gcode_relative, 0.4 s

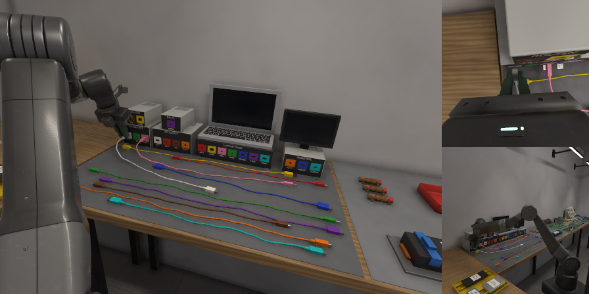R 561 517 51, 42 12 -90, 28 -96 0, 12. Base. Camera 27 -227 392, 79 46 -40, 53 -85 6

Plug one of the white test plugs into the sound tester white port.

G91 G1 X3.8 Y0.6 Z0.3 A0.0 B0.0 C0.0 S0.0
M100 (base) -0.2 0.0 0.0
